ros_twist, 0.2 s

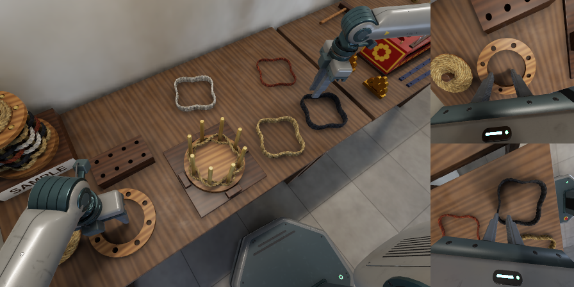R 582 -232 63, 0 1 -100, -92 40 1, 22. L 458 530 45, 0 0 -100, -12 -99 -1, 50. Base. Camera 267 362 701, 39 -24 -89, -45 -89 5

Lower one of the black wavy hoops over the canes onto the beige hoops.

right_twist: {linear: {x: 0.000, y: -0.025, z: -0.009}, angular: {x: -0.01, y: -0.01, z: -0.03}}
right_gripper: {position: 0.022}
left_twist: {linear: {x: 0.000, y: 0.000, z: 0.000}, angular: {x: 0.00, y: 0.00, z: 0.00}}
left_gripper: {position: 0.050}
cmd_vel: {linear: {x: 0.000, y: 0.000}, angular: {z: 0.00}}
